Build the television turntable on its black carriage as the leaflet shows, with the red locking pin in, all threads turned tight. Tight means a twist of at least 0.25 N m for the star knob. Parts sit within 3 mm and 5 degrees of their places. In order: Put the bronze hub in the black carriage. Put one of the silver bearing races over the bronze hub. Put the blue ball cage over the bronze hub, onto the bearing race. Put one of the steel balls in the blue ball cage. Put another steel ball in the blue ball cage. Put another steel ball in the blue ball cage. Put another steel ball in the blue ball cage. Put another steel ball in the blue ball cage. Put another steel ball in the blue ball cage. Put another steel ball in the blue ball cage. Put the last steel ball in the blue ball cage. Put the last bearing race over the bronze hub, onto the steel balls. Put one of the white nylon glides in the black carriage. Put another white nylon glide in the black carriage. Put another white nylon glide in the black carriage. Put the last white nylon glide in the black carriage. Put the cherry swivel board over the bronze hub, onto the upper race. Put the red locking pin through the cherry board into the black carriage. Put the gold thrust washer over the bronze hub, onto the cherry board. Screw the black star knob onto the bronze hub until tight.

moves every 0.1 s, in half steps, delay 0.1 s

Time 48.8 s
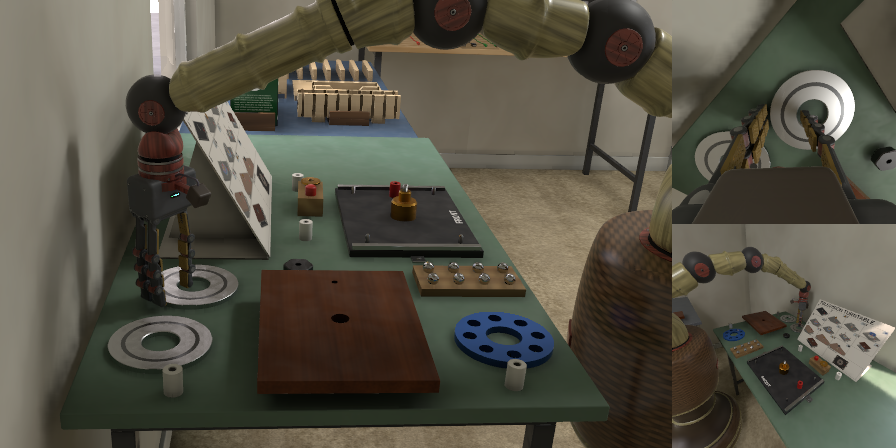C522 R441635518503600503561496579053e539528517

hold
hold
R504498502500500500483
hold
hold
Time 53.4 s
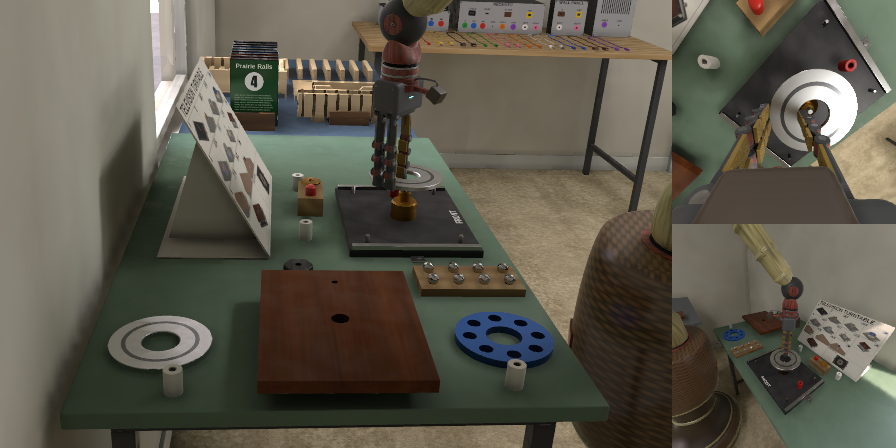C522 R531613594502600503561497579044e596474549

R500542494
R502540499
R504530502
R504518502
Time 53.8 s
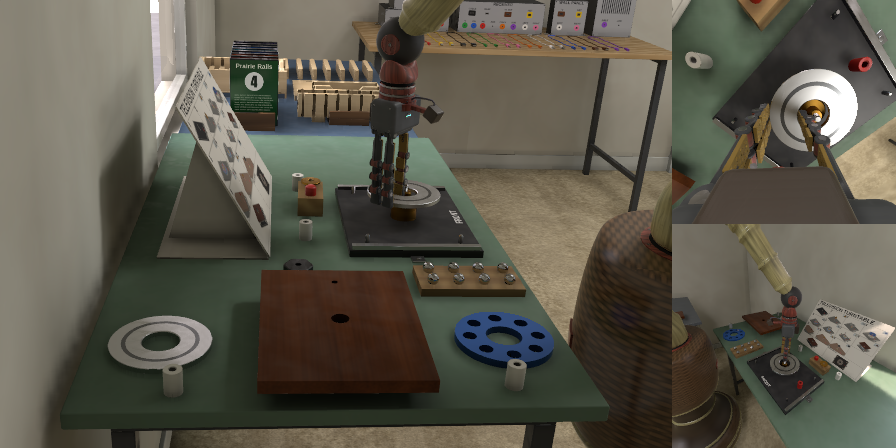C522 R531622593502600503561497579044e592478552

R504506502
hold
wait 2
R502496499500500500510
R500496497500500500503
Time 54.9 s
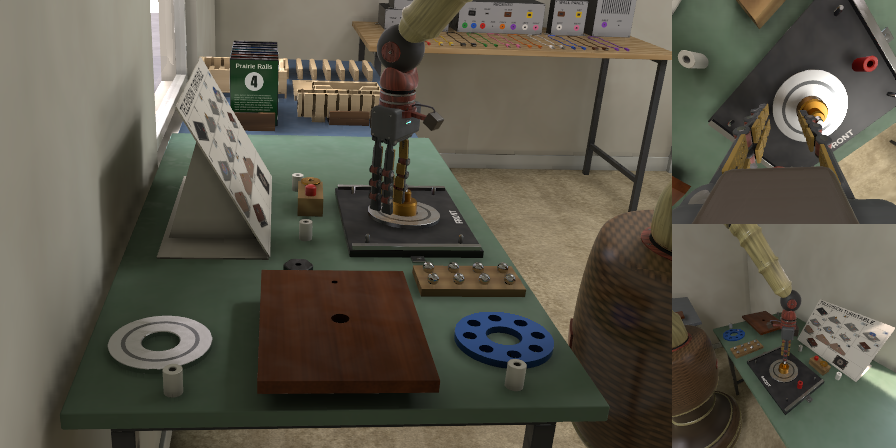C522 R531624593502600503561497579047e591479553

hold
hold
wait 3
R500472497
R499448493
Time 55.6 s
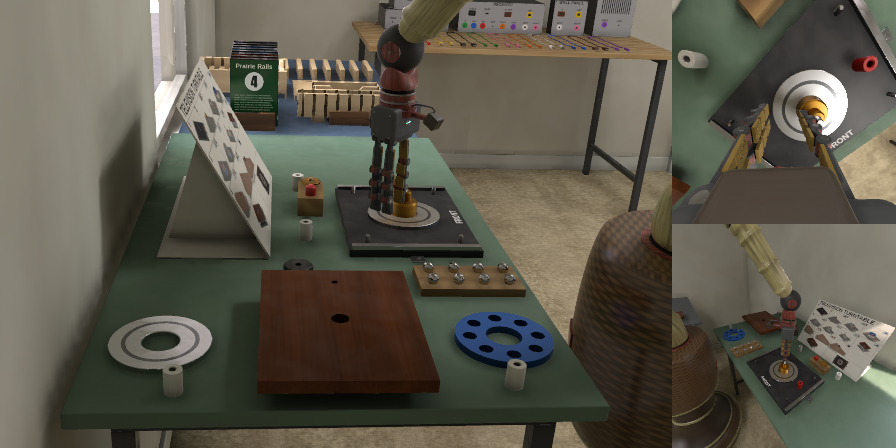C522 R531624593502600503561497579047e591479552

R501440486
R509454474500500500540
R515478450501502502540
R522498425504504505540
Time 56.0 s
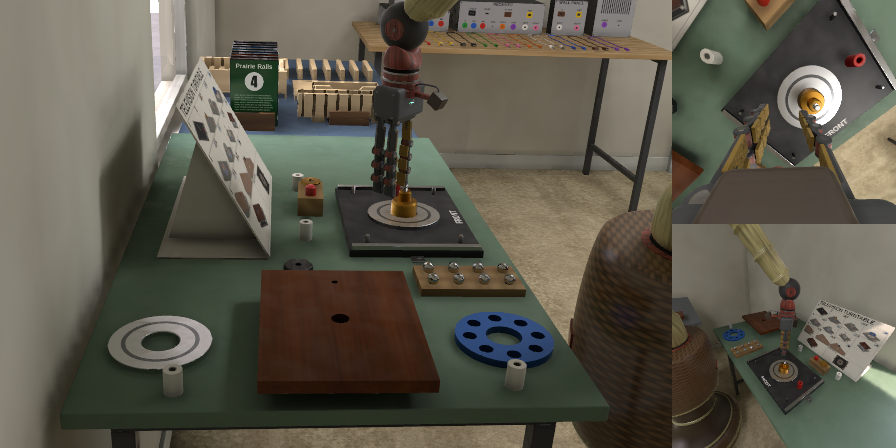C522 R532614589501600503561497579048e596474548

R531512404504504505540
R533512395502504506540
R533512392502504506540
R533514392502504506540
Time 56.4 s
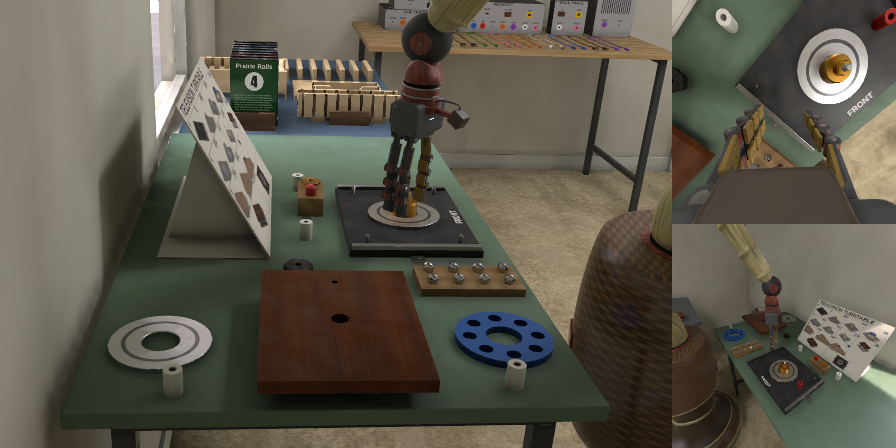C522 R537616569498600507563496577068e602470538

R536516392501506507540
R535514393501506507540
R535514393501504507540
R533514392501504504534
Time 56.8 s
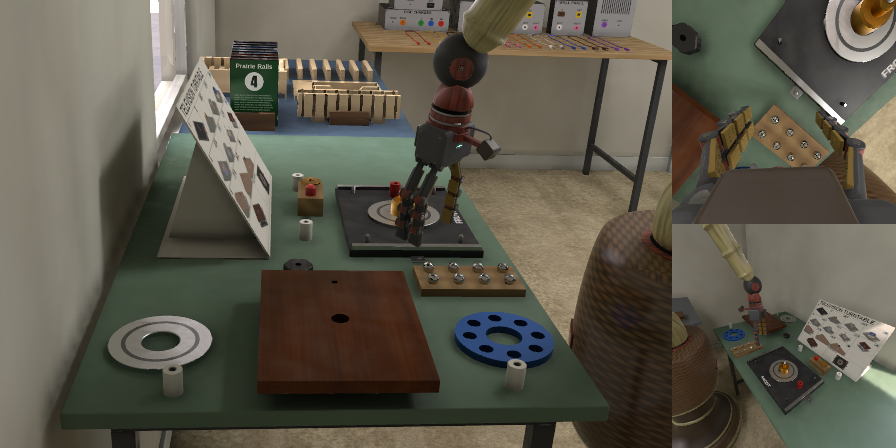C522 R544620547493599510567497575103e608467528

R536516392501504504500
R533514392500504506500
R535514393500504506500
R535514393500504506500
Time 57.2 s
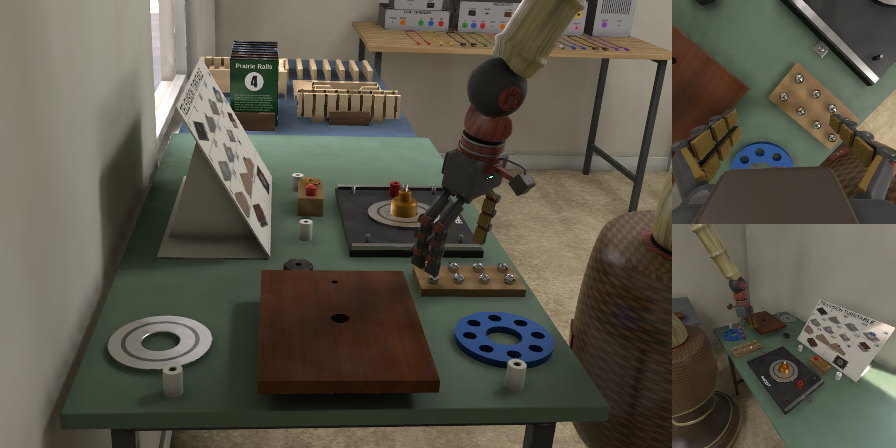C522 R551623524489599513569498572132e614467519

R534516399500504506500
R531516410500504506500
R522520436
R511524464498502501500
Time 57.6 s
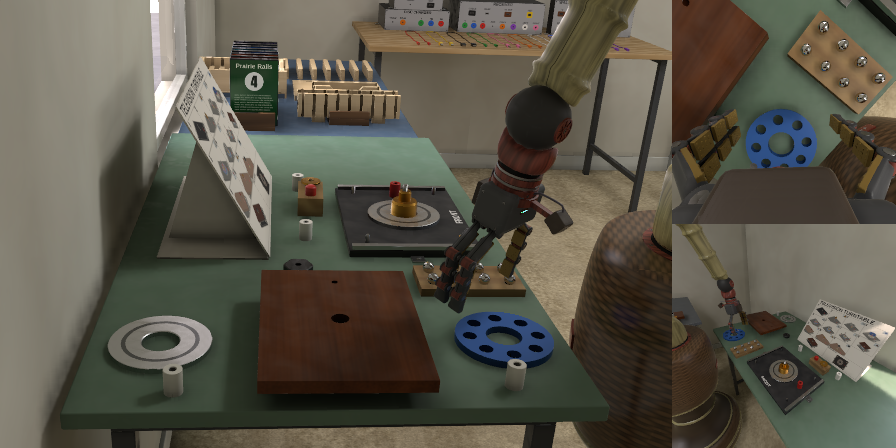C522 R557627505485598516571499570132e619470511

R505518488
hold
hold
hold
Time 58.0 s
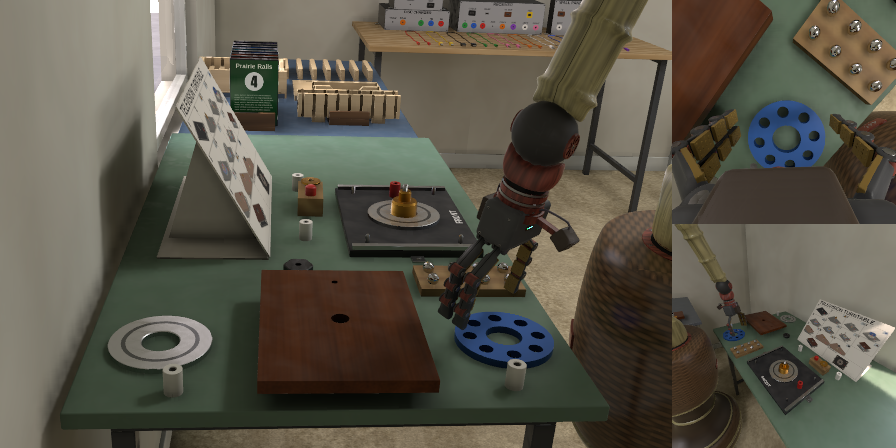C522 R558630502485598516572500570132e617473509

hold
hold
hold
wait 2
R500516506
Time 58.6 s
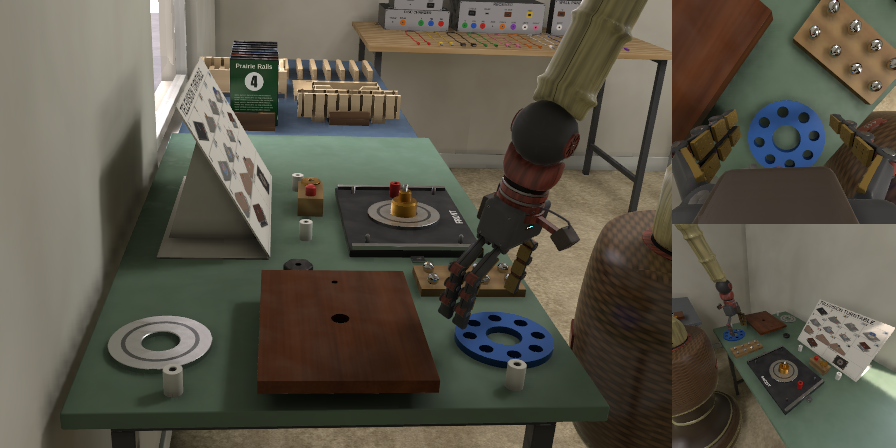C522 R558630502485598515572500570132e617472509

R498536507
R500542506
R500534503
R507524499
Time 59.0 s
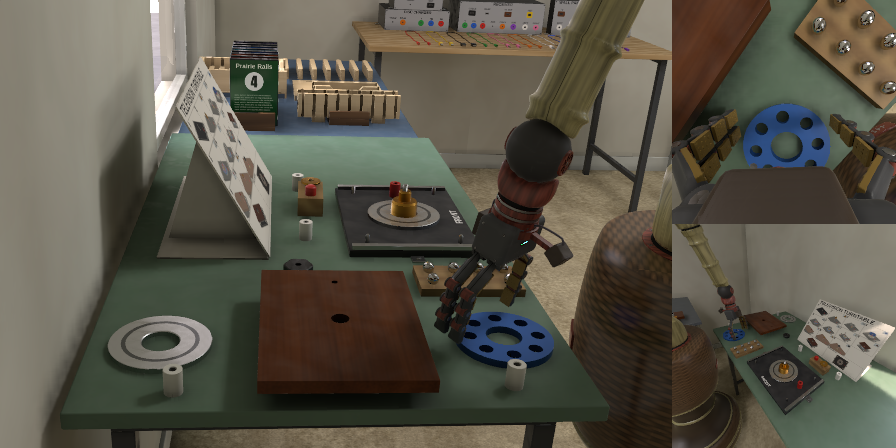C522 R557637503486598515572499570132e613476508

R510512494
R512502490
R512498490
hold
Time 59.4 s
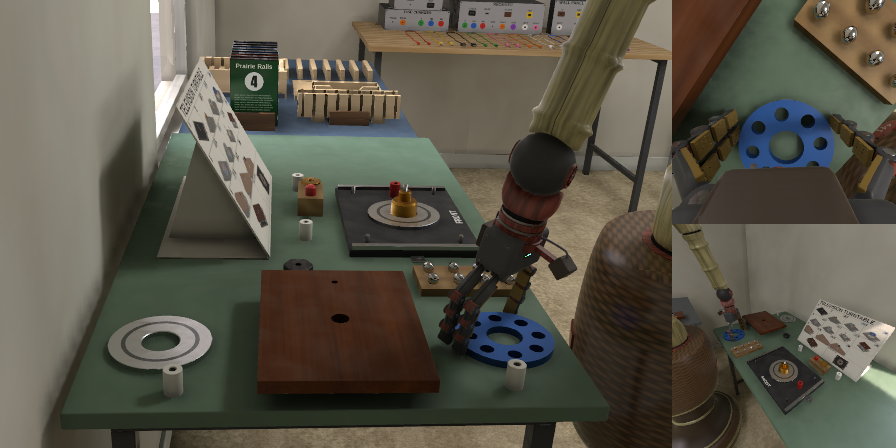C522 R559640501485598515572500570132e612479507

R504498499
hold
R503498500499500498490
hold
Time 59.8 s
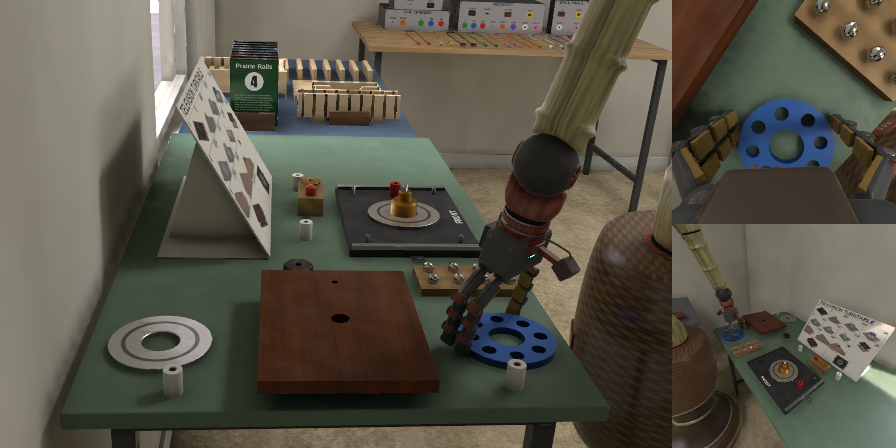C522 R559640501485598515572500570132e612479507

R501496502
hold
hold
hold
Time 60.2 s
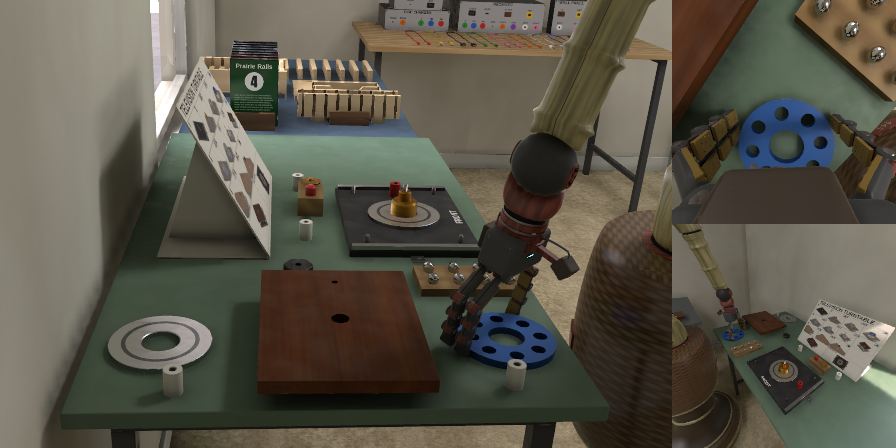C522 R559640501486598515572500570132e612479507

hold
hold
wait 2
R503488500
R503476500
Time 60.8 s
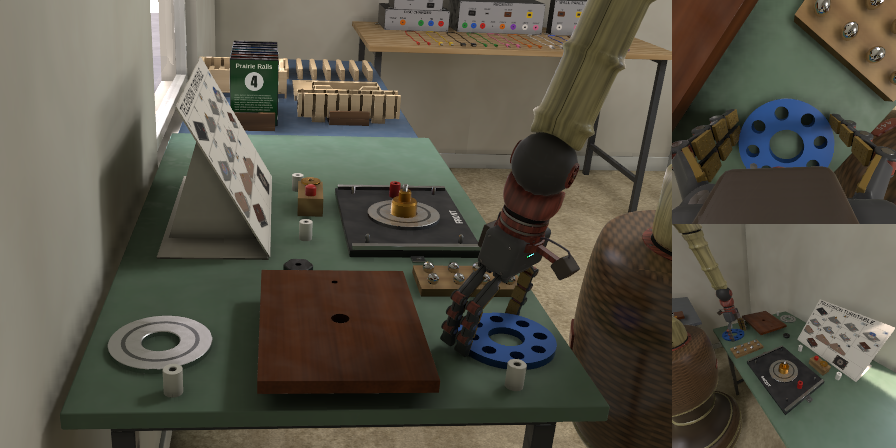C522 R559640501486598515572500570131e612479507

R501472502
R501474502
R501484502500500500500
hold
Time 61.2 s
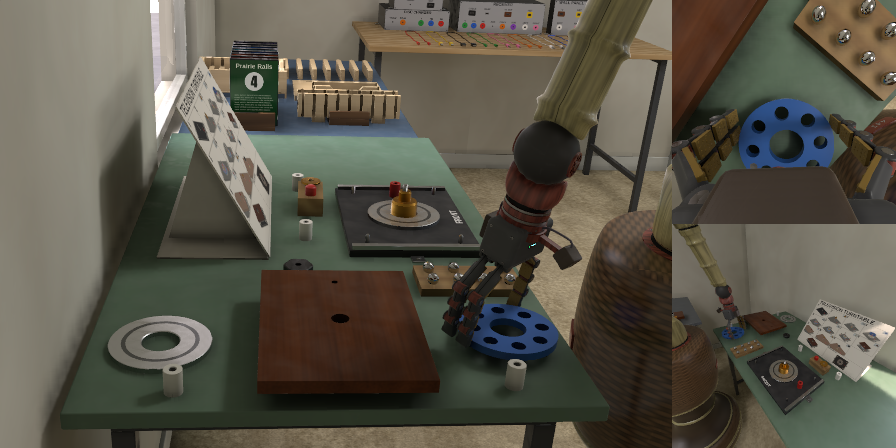C522 R559636501486598515572500570131e614476508

R501496502
hold
R503492503
R501478507
R497462515
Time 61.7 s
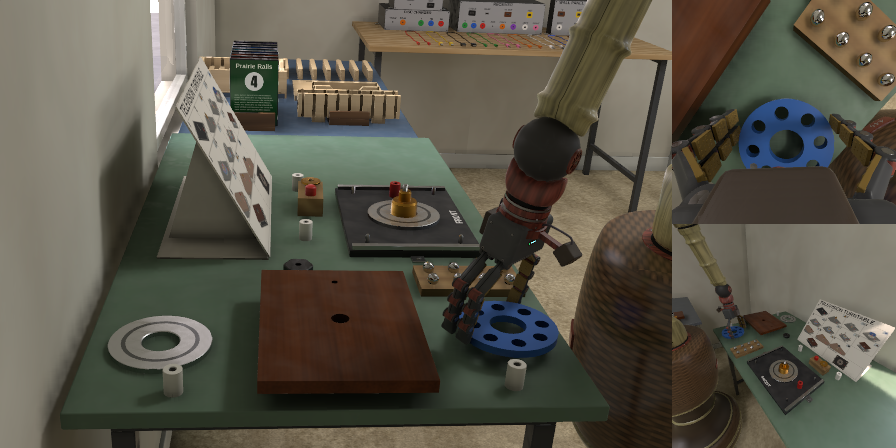C522 R559635501486598515571500570131e615475508

R490462540
R487472567
R479480589
R474480602
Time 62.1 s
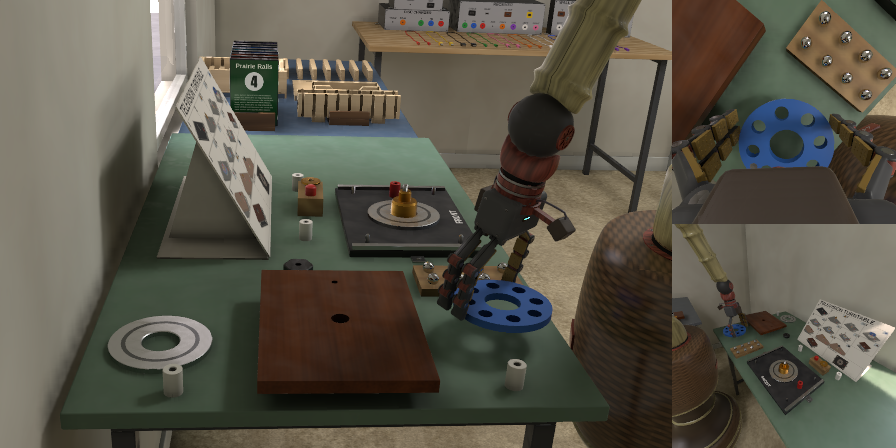C522 R557629508486598514571500570131e618471512

R474480607
R477480607
R477480607
R475480609
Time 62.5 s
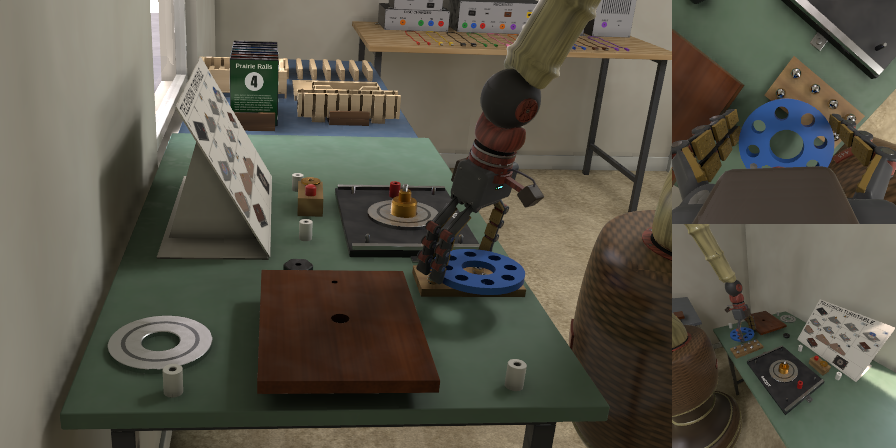C522 R552626529486598513571501570131e615468519

R475480609
R474480607
R474482607503502500500
R475482609
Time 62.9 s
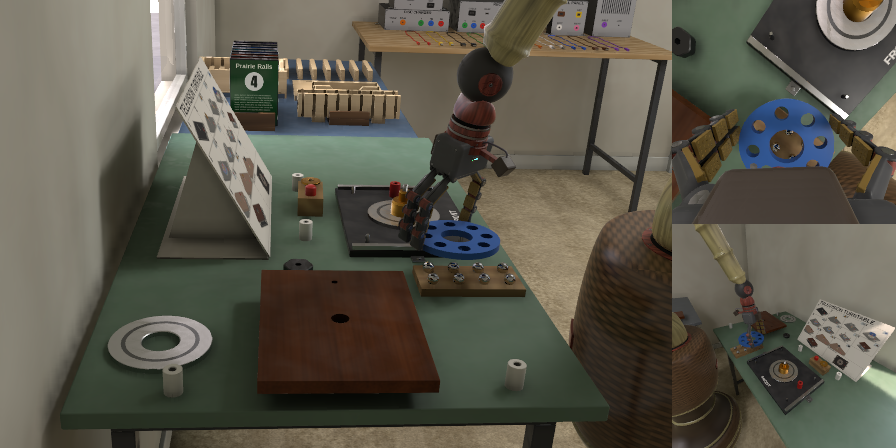C522 R546622551486598513571501570131e611467528

R475480609
R475480609
R477482607
R474482607
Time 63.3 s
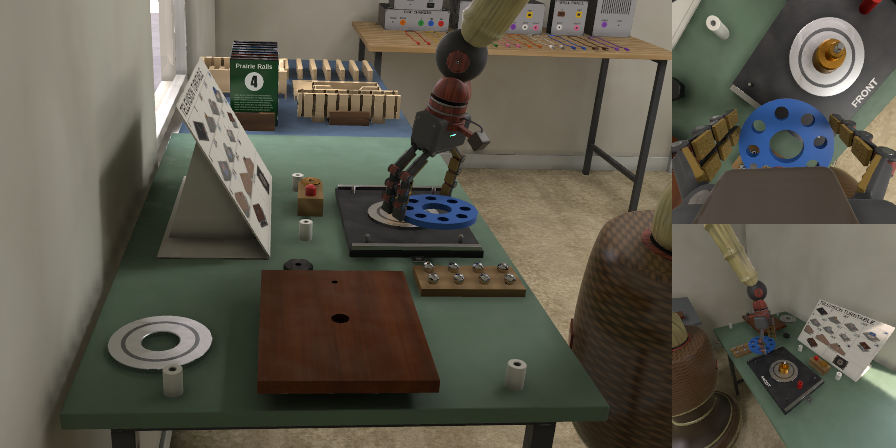C522 R541619574486598513572501570131e607468537

R474480607
R475480606
R477482599
R480486586503502500500
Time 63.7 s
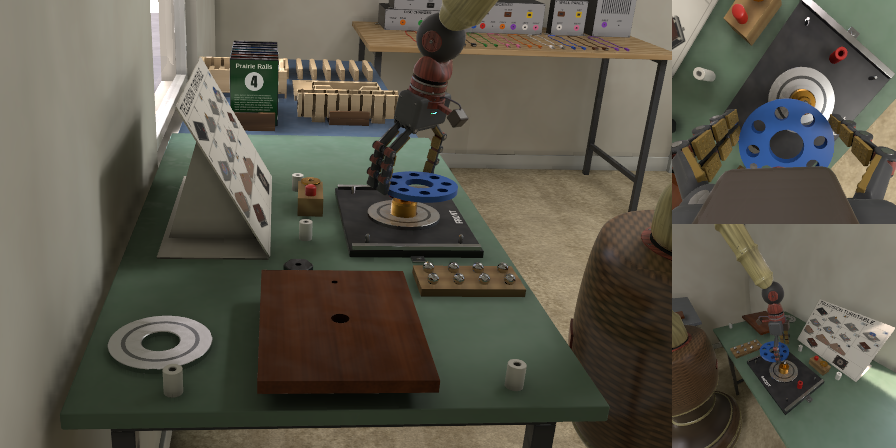C522 R535616596486598513572501570131e603471547

R486500560
R492512533503500500500
R496510511
hold
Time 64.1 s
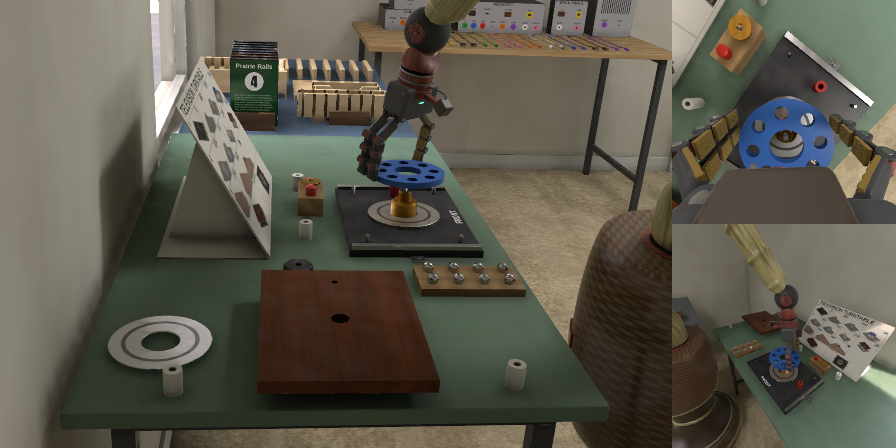C522 R532617610486598514572500569131e599474554

hold
hold
hold
hold
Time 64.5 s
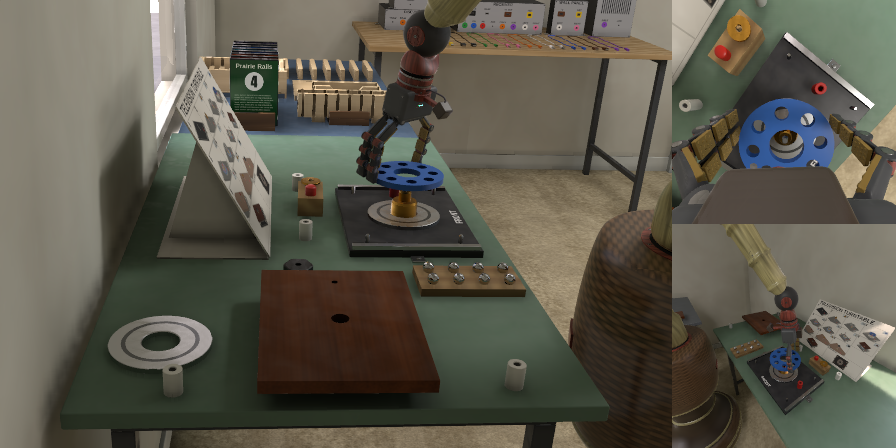C522 R532617610486598515572500569131e599474554

hold
R500496497
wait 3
R503516497
R502534496
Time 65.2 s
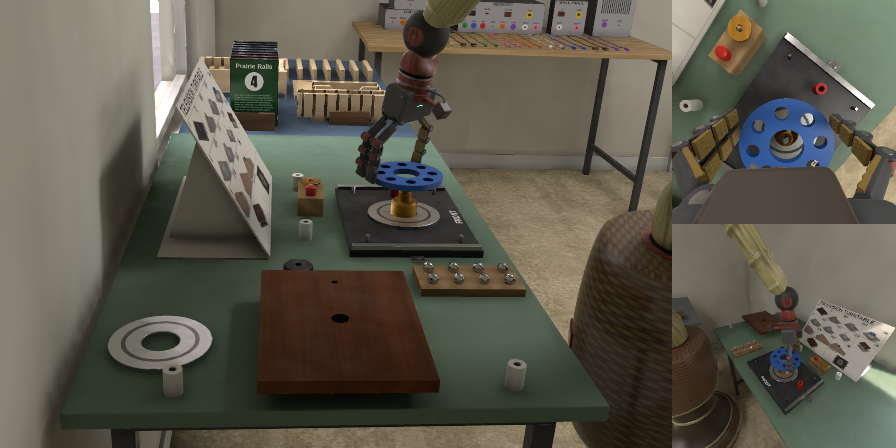C522 R531617610486598515572500569131e599475554

R502546496
R500540497
R503530497
R503522497
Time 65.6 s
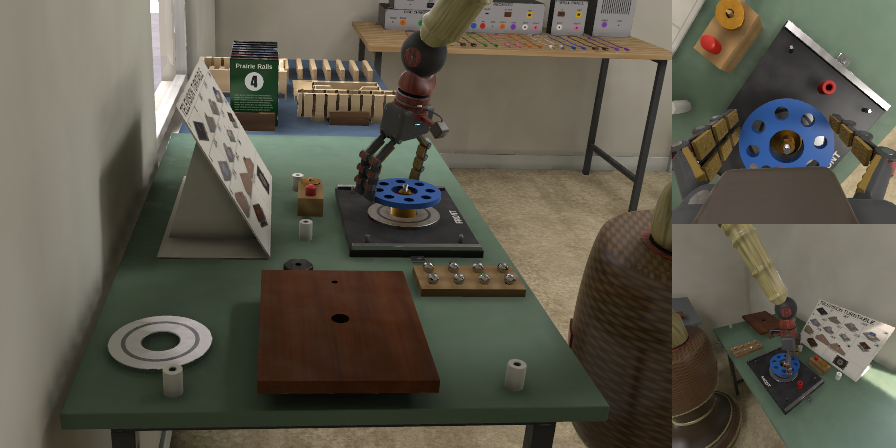C522 R531627609486598514572500569131e595479557

R503524497
R503528497
R502526499
R502516499
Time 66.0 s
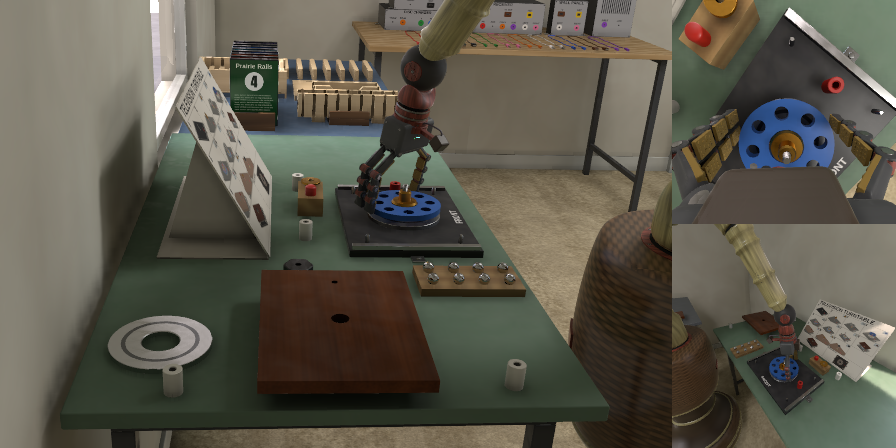C522 R532633609486598514572500569131e592482559

R502506499
hold
hold
R502498499500500500510
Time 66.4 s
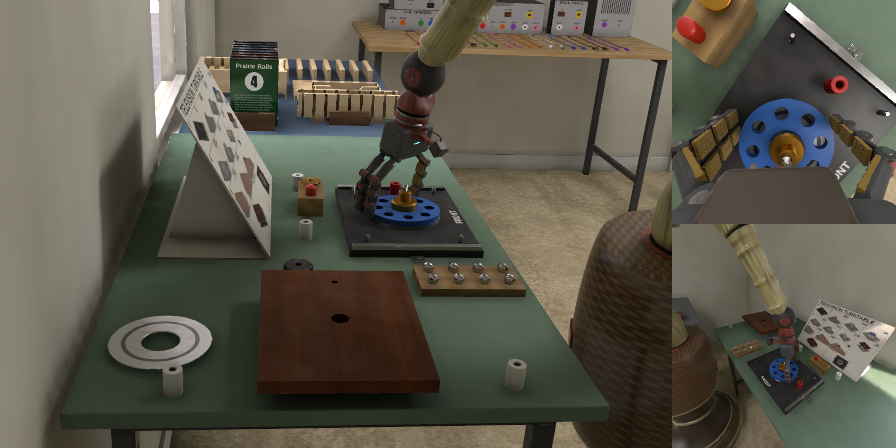C522 R532635609486598514572500569131e591483560

hold
hold
hold
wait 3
R492486507
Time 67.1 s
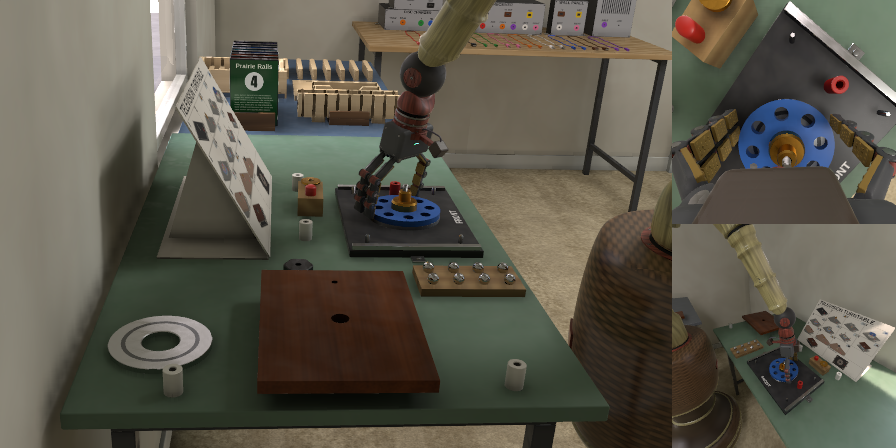C522 R532635609486598514572500569132e591484560

R486474512
R493460504500502500500
R507458483499506498460
R521466450496514498460
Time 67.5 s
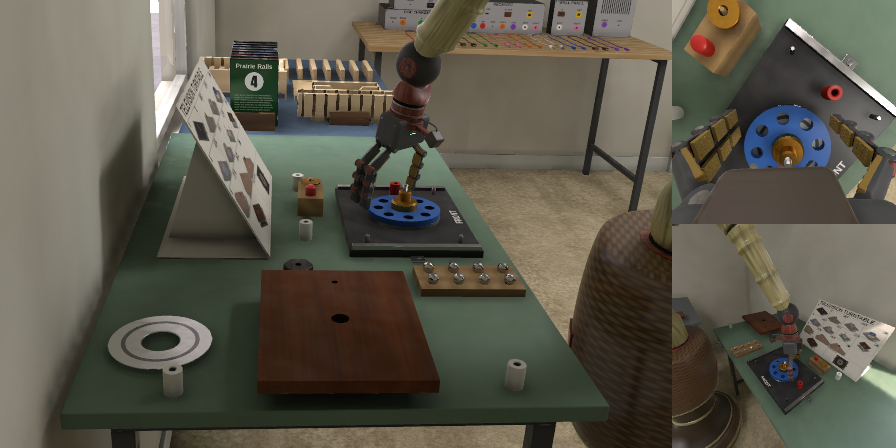C522 R530630611486598514573500569132e592482560

R528478423493522498460
R534486402492528497500
R537488396490530495500
R540488394490530495460
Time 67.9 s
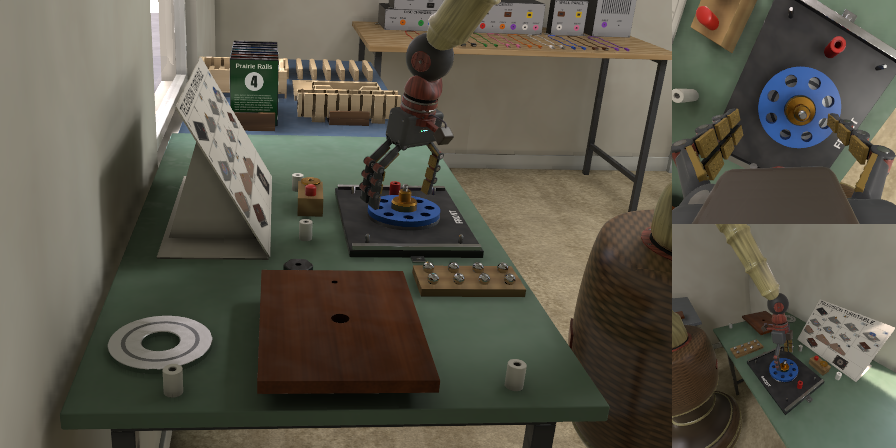C522 R536625594490599512583501555124e596476551

R540488394489532496460
R542488392489532496460
R540488394489532496460
R539486392489530496460
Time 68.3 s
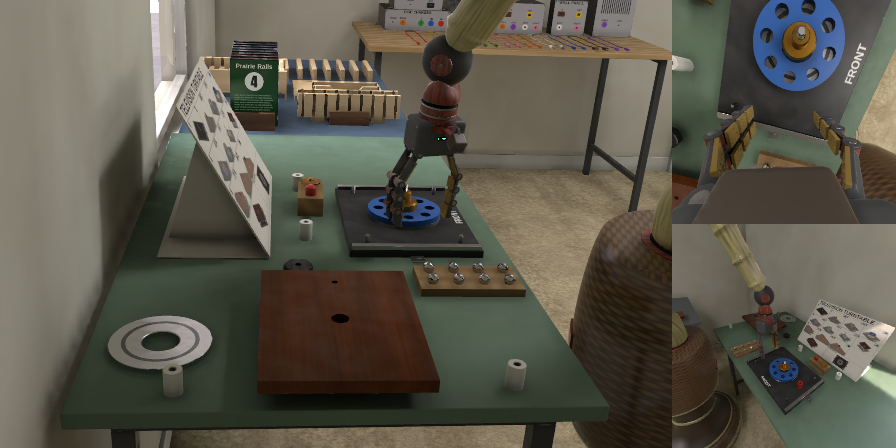C522 R544624572495600508594502535088e602471541

R539486395489530496460
R537488399489530496460
R533492410489526496463
R524504437492518497500
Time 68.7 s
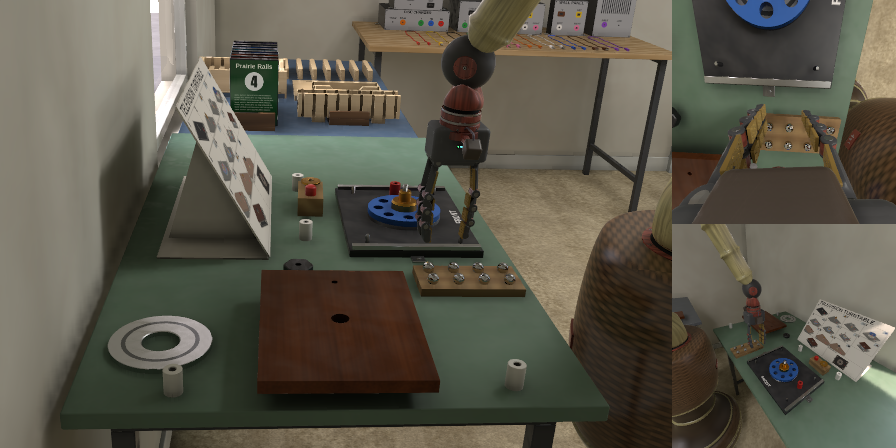C522 R552621551498600503599501514052e608467531

R515516466495510497500
R505514488
R503504497497502500500
hold
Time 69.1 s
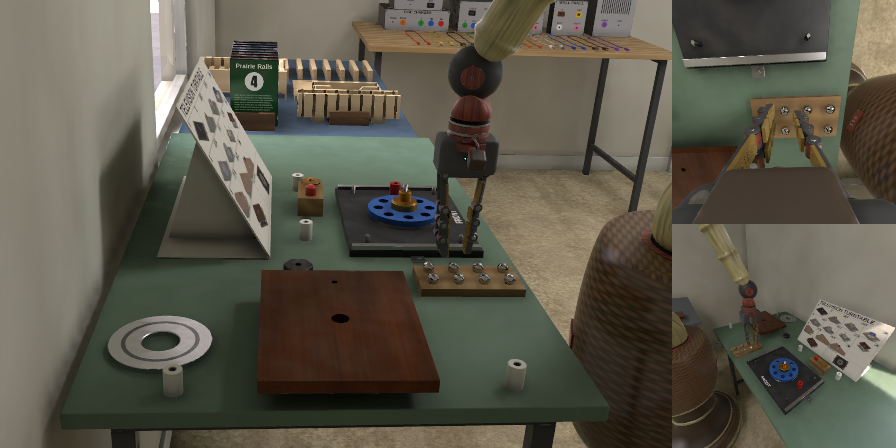C522 R554624544500600501600500507028e608467529

hold
hold
hold
R500498503
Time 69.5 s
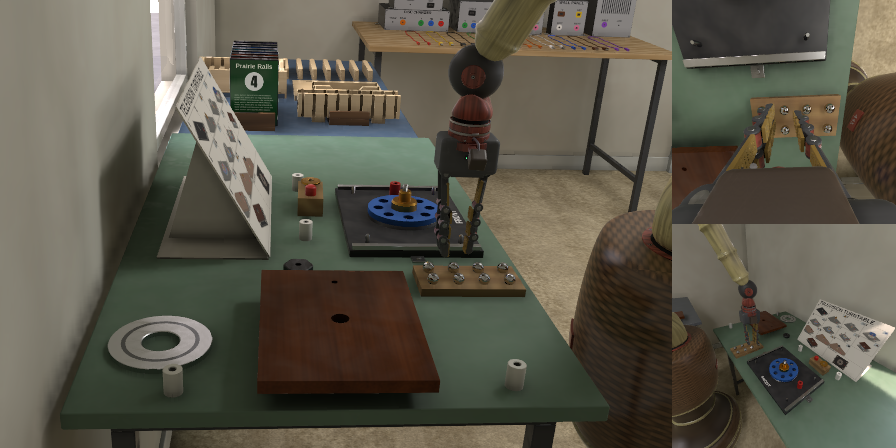C522 R554624544500600500600500507028e609467529

R501498504
hold
hold
hold
R504516499
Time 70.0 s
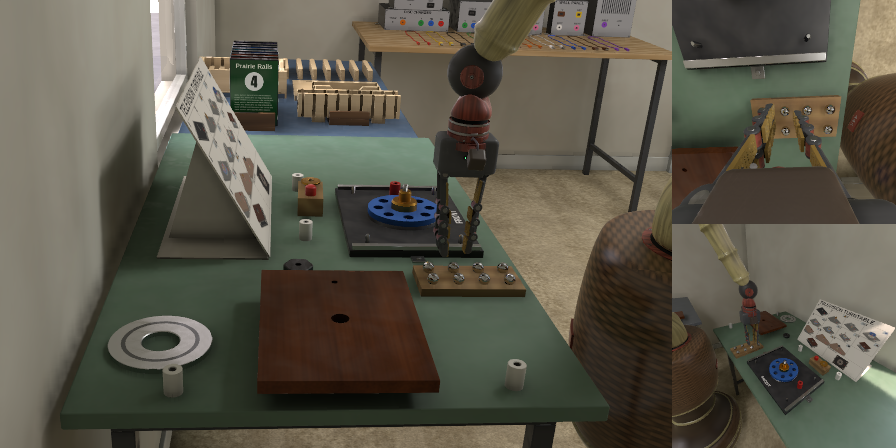C522 R554624545500600500600500507028e608467529

R506536500
R504542502
R501530502
R503514500
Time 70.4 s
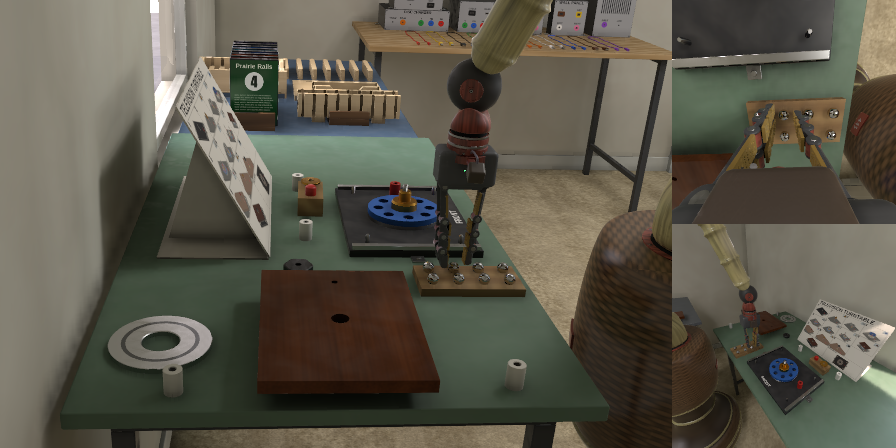C522 R554630544500600500600500507028e603470530

hold
hold
R503498500500500500481
hold
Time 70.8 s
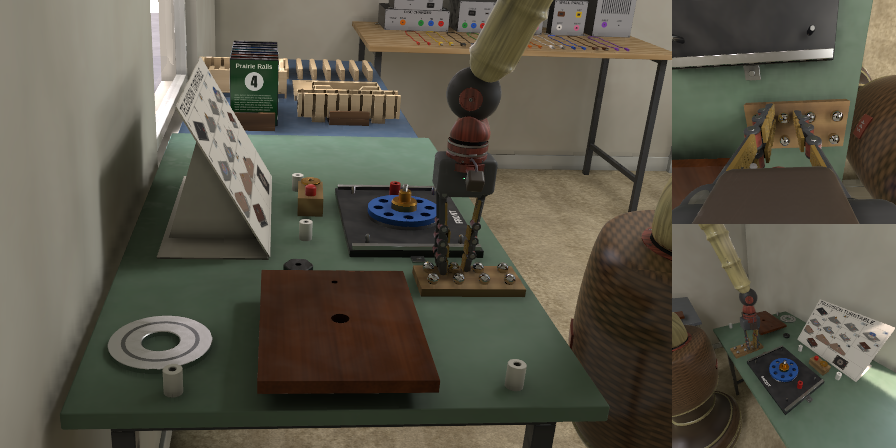C522 R555632544500600500600500507028e602471531

hold
hold
hold
hold
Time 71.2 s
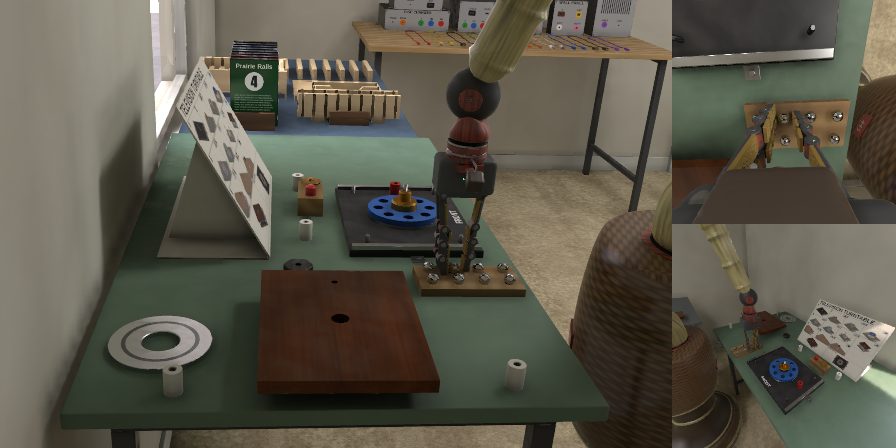C522 R554632544500600500600500507023e601471531

hold
hold
hold
hold
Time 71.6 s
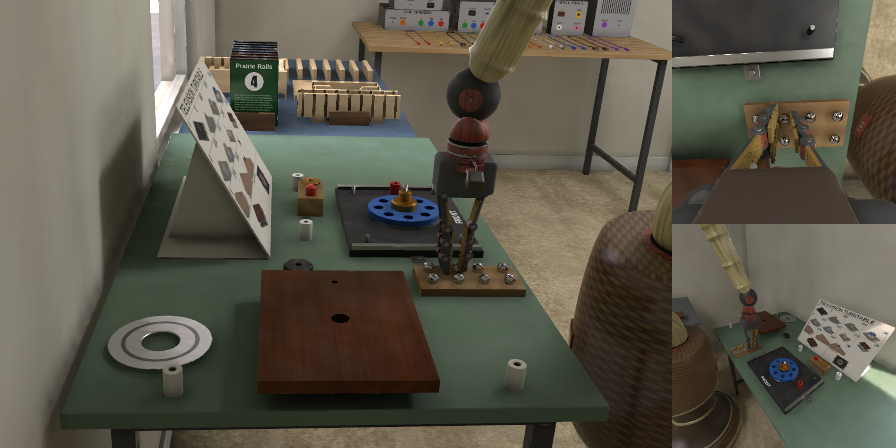C522 R554632544500600500600500507017e602471531

R502480506
R503464513500504500500
R502464536498514501500
R503476561500524500500
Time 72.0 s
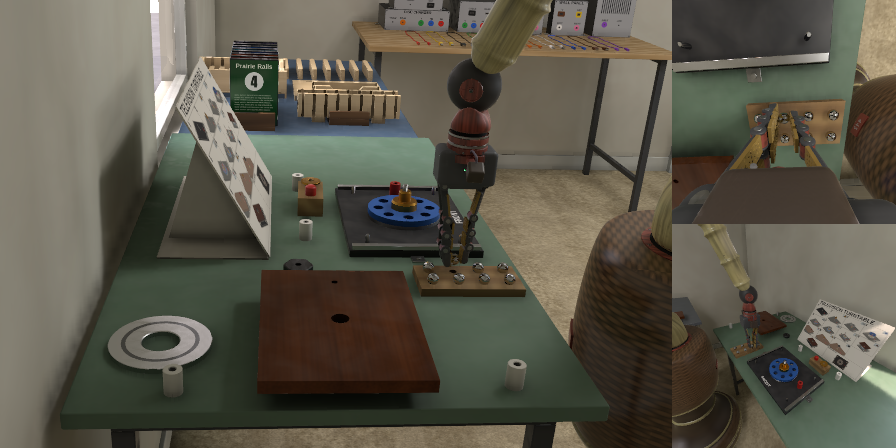C522 R555628546500600500600500505017e604469530

R502482588500532500500
R502484607502536499500
R503482616503538500500
R503482616503538500500
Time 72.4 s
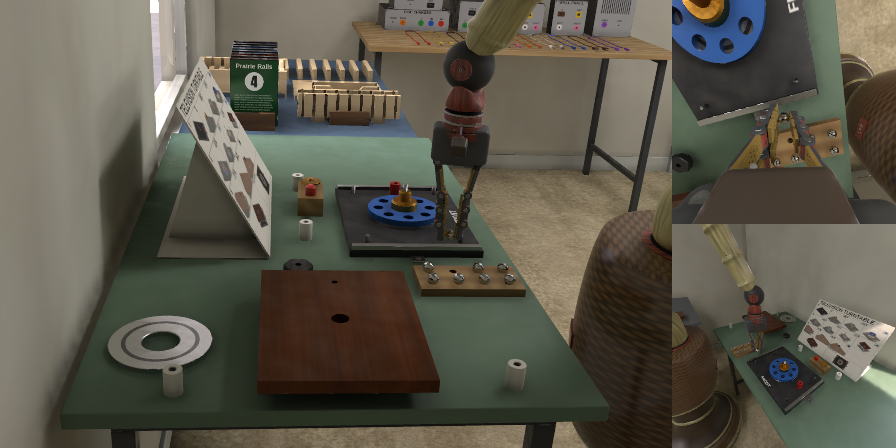C522 R555625565500600499598500481017e606469537

R503482616503538500500
R502482615503540500500
R500484613502540499500
R496486612502540499500
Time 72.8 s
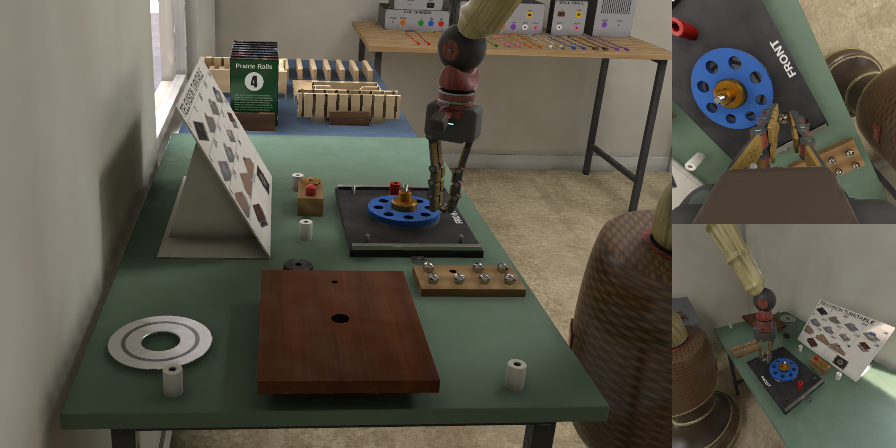C522 R555621589499600499589500455017e606471547

R483496602503538500500
R472504587503534500500
R466512564504528499500
R463512543503520500500
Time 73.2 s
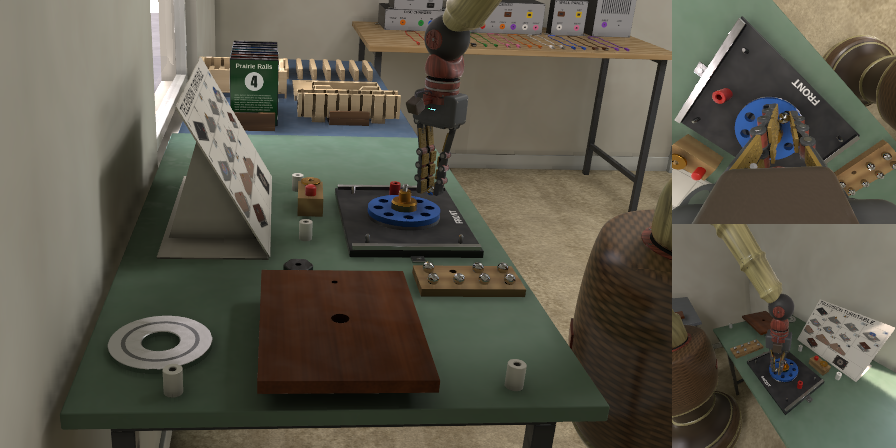C522 R551622609500600499574499433017e603475558

R476506518503512500500
hold
hold
hold
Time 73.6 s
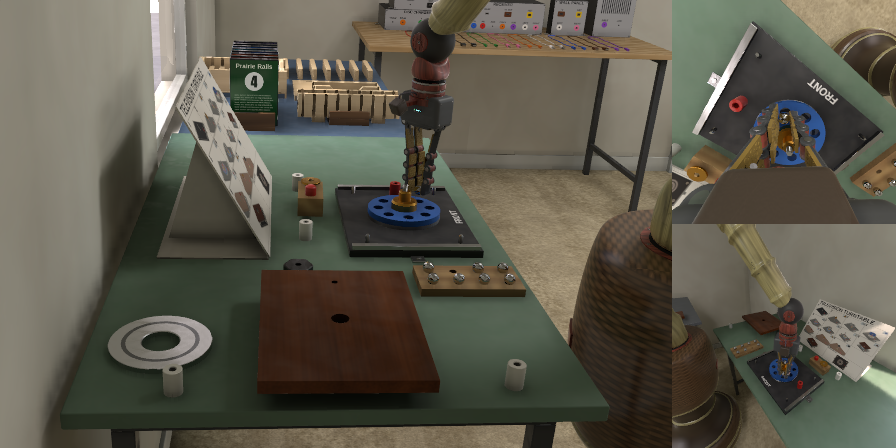C522 R547623613500600500569500428017e598479562

hold
hold
R499498498
R499496496
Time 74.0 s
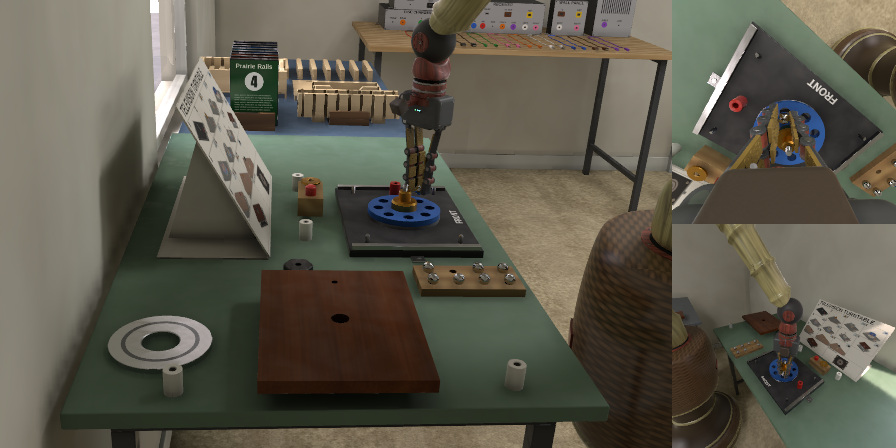C522 R547623613500600500569500428017e599479562

hold
hold
hold
R503508497
R505518496
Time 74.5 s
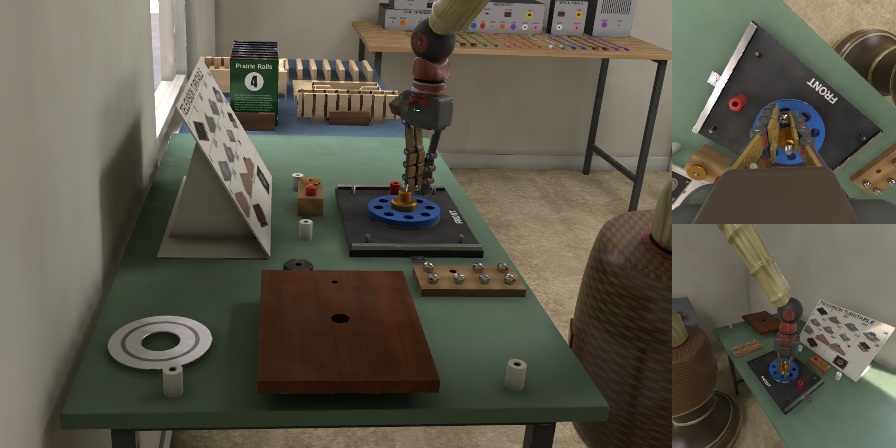C522 R546623613500600500569500428017e598479562

R505522496
R502514499501500502510
R502506499500500500506
hold
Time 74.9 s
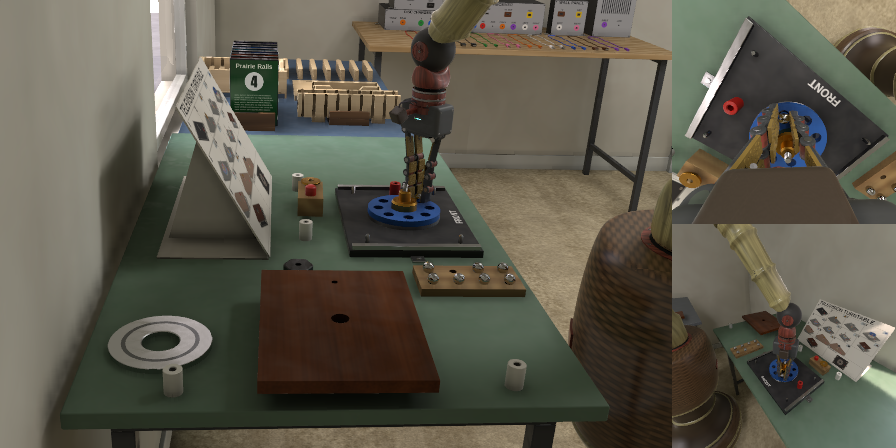C522 R547628612500600501569500428017e597481564

hold
hold
hold
R503498497
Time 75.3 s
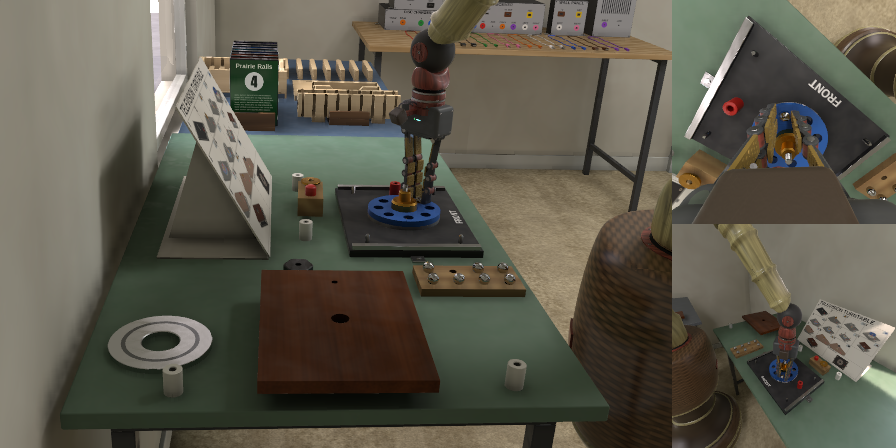C522 R547628613500600500569500428023e597481564

hold
hold
R502478499
R503458497
R512452490501496502500
